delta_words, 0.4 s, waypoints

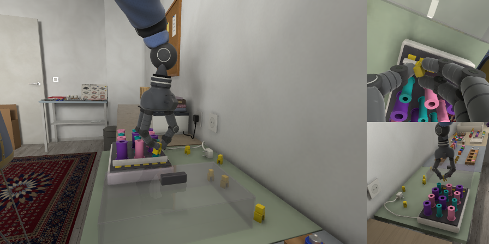R -83 183 581, -10 99 3, -82 -6 -57, 6, tips 0 -31 176, 15 -1 169, -15 -5 166. Base. Camera 301, 1 18 98, 100 -4 0

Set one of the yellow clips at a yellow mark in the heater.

R left 15 down 2 near 1 tipaway 4 ccw 17 close 6t500509497i500491494m500499500 B500500500
